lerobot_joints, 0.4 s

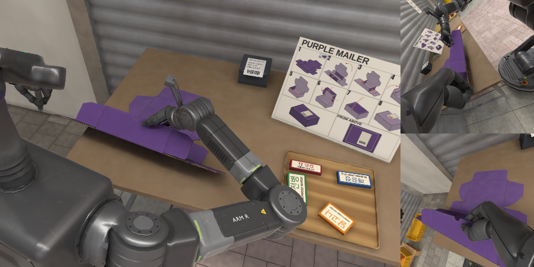R joints 67 38 -63 114 79 -59 85, 414 33 944, -42 74 -52, 88 21 -42, 0, tips 21 46 121, 19 57 125, 4 50 122, -12 48 119, -27 55 109. L joints 27 106 -25 116 135 -64 -66, 325 363 963, 0 2 -100, -26 97 2, 0, tips 15 -47 120, 23 -55 127, 3 -48 124, -12 -51 122, -27 -53 110. Torso joints 238. Base. Camera -127 -415 1651, 61 30 -74, 45 -89 1
{"right_j1.pos": 67.3, "right_j2.pos": 37.7, "right_j3.pos": -63.0, "right_j4.pos": 114.3, "right_j5.pos": 78.6, "right_j6.pos": -58.8, "right_j7.pos": 85.2, "right_grip.pos": 0, "right_thumb_x.pos": 21.5, "right_thumb_y.pos": 45.5, "right_thumb_z.pos": 121.3, "right_index_x.pos": 19.5, "right_index_y.pos": 57.1, "right_index_z.pos": 125.0, "right_middle_x.pos": 4.0, "right_middle_y.pos": 50.4, "right_middle_z.pos": 121.7, "right_ring_x.pos": -11.9, "right_ring_y.pos": 48.5, "right_ring_z.pos": 119.1, "right_little_x.pos": -27.3, "right_little_y.pos": 55.5, "right_little_z.pos": 108.5, "left_j1.pos": 27.4, "left_j2.pos": 105.8, "left_j3.pos": -24.6, "left_j4.pos": 115.8, "left_j5.pos": 135.3, "left_j6.pos": -64.4, "left_j7.pos": -66.1, "left_grip.pos": 0, "left_thumb_x.pos": 15.1, "left_thumb_y.pos": -47.0, "left_thumb_z.pos": 119.8, "left_index_x.pos": 22.8, "left_index_y.pos": -54.7, "left_index_z.pos": 126.8, "left_middle_x.pos": 3.5, "left_middle_y.pos": -47.8, "left_middle_z.pos": 124.2, "left_ring_x.pos": -12.4, "left_ring_y.pos": -50.7, "left_ring_z.pos": 121.8, "left_little_x.pos": -27.2, "left_little_y.pos": -52.8, "left_little_z.pos": 109.5, "t1.pos": 238.3, "forward.pos": 0.0, "left.pos": 0.0, "turn_left.pos": 0.0}

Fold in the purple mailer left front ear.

{"right_j1.pos": 62.5, "right_j2.pos": 37.5, "right_j3.pos": -65.0, "right_j4.pos": 111.4, "right_j5.pos": 79.7, "right_j6.pos": -57.1, "right_j7.pos": 81.1, "right_grip.pos": 0, "right_thumb_x.pos": 16.9, "right_thumb_y.pos": 72.8, "right_thumb_z.pos": 105.3, "right_index_x.pos": 19.7, "right_index_y.pos": 33.8, "right_index_z.pos": 113.8, "right_middle_x.pos": 4.9, "right_middle_y.pos": 48.9, "right_middle_z.pos": 120.9, "right_ring_x.pos": -11.8, "right_ring_y.pos": 48.2, "right_ring_z.pos": 119.7, "right_little_x.pos": -27.2, "right_little_y.pos": 55.3, "right_little_z.pos": 108.5, "left_j1.pos": 26.3, "left_j2.pos": 104.5, "left_j3.pos": -23.2, "left_j4.pos": 122.0, "left_j5.pos": 132.7, "left_j6.pos": -61.1, "left_j7.pos": -61.9, "left_grip.pos": 0, "left_thumb_x.pos": 13.5, "left_thumb_y.pos": -44.4, "left_thumb_z.pos": 120.6, "left_index_x.pos": 22.7, "left_index_y.pos": -53.4, "left_index_z.pos": 125.9, "left_middle_x.pos": 3.8, "left_middle_y.pos": -49.2, "left_middle_z.pos": 125.1, "left_ring_x.pos": -12.4, "left_ring_y.pos": -51.2, "left_ring_z.pos": 121.8, "left_little_x.pos": -27.6, "left_little_y.pos": -53.3, "left_little_z.pos": 109.5, "t1.pos": 238.2, "forward.pos": 0.0, "left.pos": 0.1, "turn_left.pos": 0.0}
